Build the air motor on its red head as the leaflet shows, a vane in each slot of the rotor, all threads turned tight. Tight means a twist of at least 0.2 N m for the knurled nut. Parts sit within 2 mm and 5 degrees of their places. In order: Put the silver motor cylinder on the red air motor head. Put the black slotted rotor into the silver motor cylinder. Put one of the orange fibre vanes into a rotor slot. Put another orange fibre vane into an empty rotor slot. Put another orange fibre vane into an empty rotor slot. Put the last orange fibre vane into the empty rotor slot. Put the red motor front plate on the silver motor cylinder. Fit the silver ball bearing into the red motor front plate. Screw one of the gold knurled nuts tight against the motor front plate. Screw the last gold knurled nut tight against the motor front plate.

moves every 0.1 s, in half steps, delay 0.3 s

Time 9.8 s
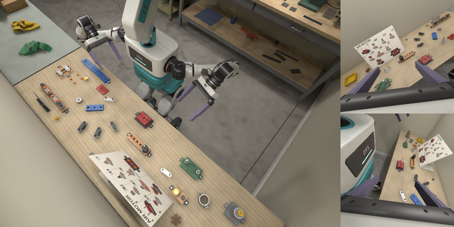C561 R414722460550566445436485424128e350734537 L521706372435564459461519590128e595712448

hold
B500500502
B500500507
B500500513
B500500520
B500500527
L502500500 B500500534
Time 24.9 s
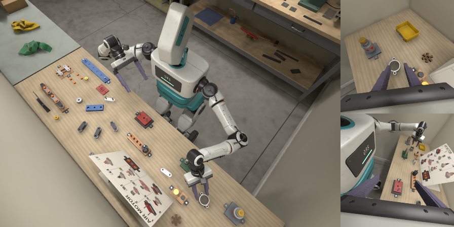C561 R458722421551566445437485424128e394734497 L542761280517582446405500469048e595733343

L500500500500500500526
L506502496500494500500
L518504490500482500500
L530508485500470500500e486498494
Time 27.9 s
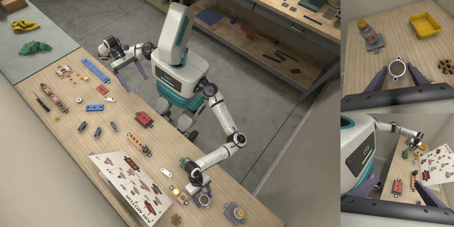C561 R458722421551566445437485424128e394734497 L553782273533583455419500441063e594736343

L500500500500500500492
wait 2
L500478500
L498452502
L492422504500502502500
L484410512500510500500
L459424531498526500500
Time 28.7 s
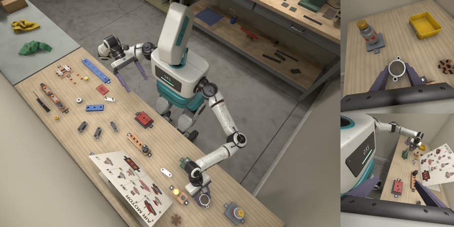C561 R458722421551566445437485424128e394734497 L553780273534583455419501441056e594735343

L433450551498540500500
L421470560500548500500
L415478562500552500500
L415482564500554500500
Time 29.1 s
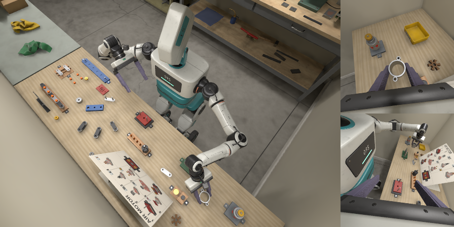C561 R458722421551566445437485424128e394734497 L548764276528583452414500449056e593731342

L413484566500554500500
L413484566502552500500
L413482568502552500500
L415482570500552500500
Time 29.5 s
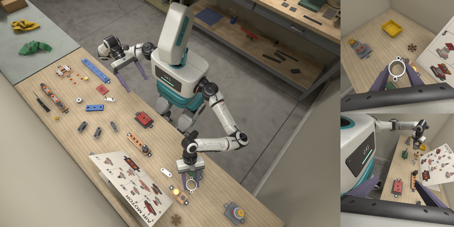C561 R458722421551566445437485424128e394734497 L530758290508582444401500486056e593731342

L417484572500552500500e482496492
L420486576500552502500
L426488581500552502500
L432490585500554500500
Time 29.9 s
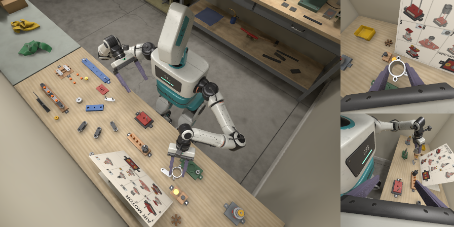C561 R458722421551566445437485424128e394734497 L511755305486583446403501526056e589731340

L434490587500554500500
L440492591500552500500
L446492593500552500500
L450494597502552502500
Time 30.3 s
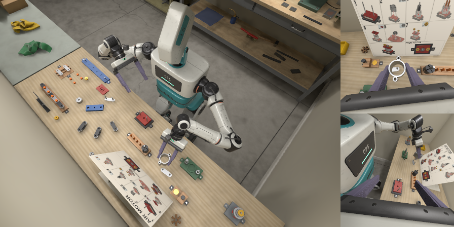C561 R458722421551566445437485424128e394734497 L495752323465583456422500562056e584731339

L454496601502552502500
L456498603500552500500
L458498603500552500500
L458498603500552500500
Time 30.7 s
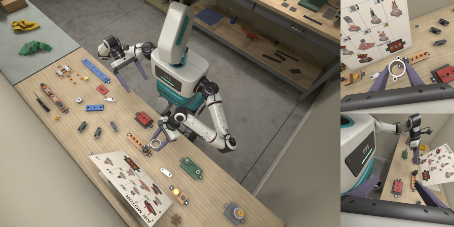C561 R458722421551566445437485424128e394734497 L482751343450583473453500588056e577732337

L460498601500552500500
L460498601502552502500e438502501
L462498603502550502500
L464498599500550500500
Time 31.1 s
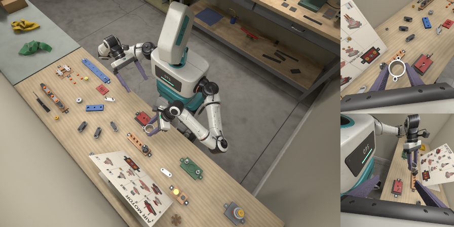C561 R458722421551566445437485424128e394734497 L473751367444583495492501600056e565734336

L466502591500546500500
L477516564502532502500
L489526534502516502500
L498518512500506500500
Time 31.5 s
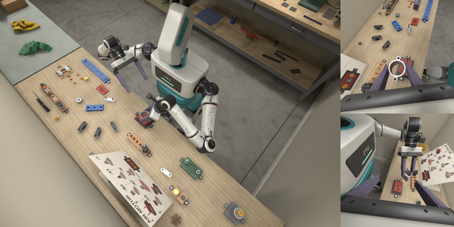C561 R458722421551566445437485424128e394734497 L464751389447583517531500595056e549734337

hold
hold
hold
hold
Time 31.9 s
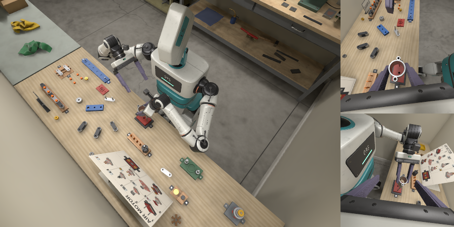C561 R458722421551566445437485424128e394734497 L461756399450583526546500589056e543738339

hold
L500502498
L500508496
L502510498
L502512500
L500516500
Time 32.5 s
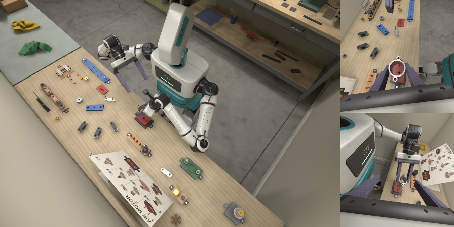C561 R458722421551566445437485424128e394734497 L460756399450583526546500589056e543738339

L500518500
L502516500
L502512500
L500508500
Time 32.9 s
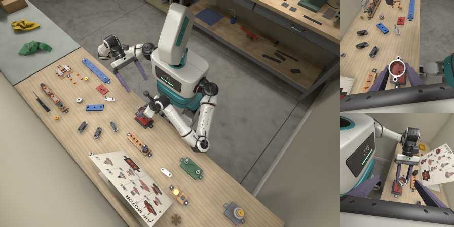C561 R458722421551566445437485424128e394734497 L460759398450583526546500589056e545740339

L500504500
hold
hold
L500506500
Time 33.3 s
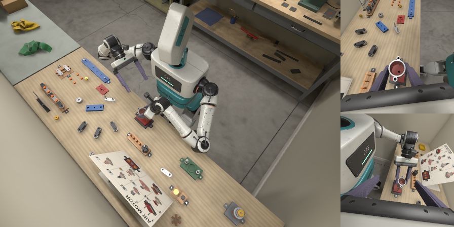C561 R458722421551566445437485424128e394734497 L461763398450583526546500589056e546742339

L500516500
L502522500
L502526500
L500528500
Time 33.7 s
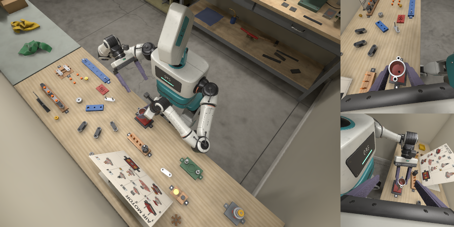C561 R458722421551566445437485424128e394734497 L460764398450583526546500589056e546743339

L500528500
L502522498
L502516500
L500510500
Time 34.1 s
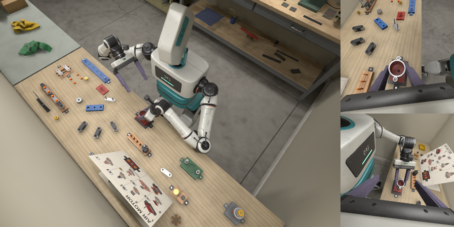C561 R458722421551566445437485424128e394734497 L460770398450583526546500589056e548746340

L500508500498500500511
L500504500
hold
hold
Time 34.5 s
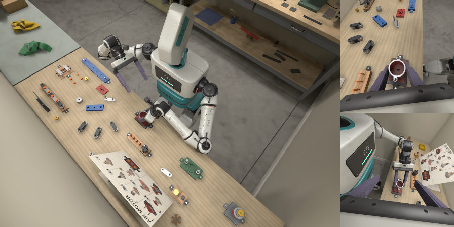C561 R458722421551566445437485424128e394734497 L461774398450583526546500589056e550748340

hold
hold
R478504496502510500500 L500478500
R452508493506522498500 L500452500
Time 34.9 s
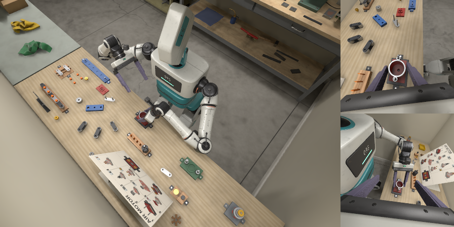C561 R458722421551566445437485424128e394734497 L460774398450583525546501589067e550748340

R428512491510532498500 L500432500
R414518486510538498500 L502424494500496498475
R406520484512542498500 L505436474502482498500
R402518486512544498500 L505456452500466500500
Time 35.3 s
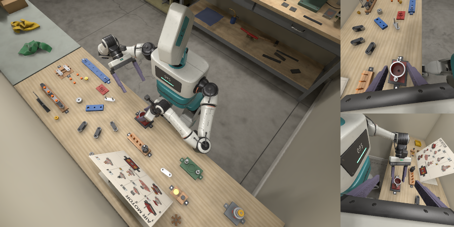C561 R451723420545568442429488431128e394734500 L461767398450583525546501589067e548746340

R402518486512544498500 L509474438500456500500
R402518488512544498500 L511486432500452500500
R400518488512544500500 L511492430500450500500
R402518488512542500500 L511492430500450500500
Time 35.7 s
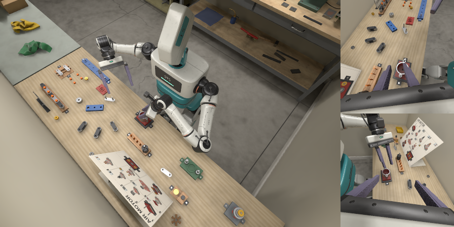C561 R430727417527573437410495457128e395732509 L462755391447583516529500596042e546737338

R406518490512542498500 L513492432500450498500
R414516490510540498500 L515492432500450498500
R432512493508532500500 L515490430500450500500
R452508495506522500500 L515492430500450500500e512468496
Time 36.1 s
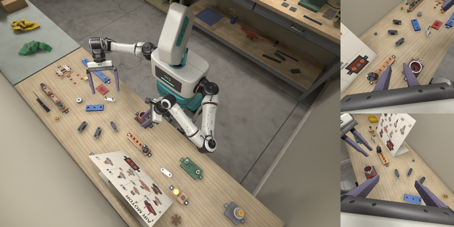C561 R408732414507578438401499488128e395731510 L464753375445583495491500600042e552733336

R476506498 L515492432498450498500e512452494
R494502500 L515494434498452498500e512452494
L513508436500456500500e508474498
L509524442500462500500
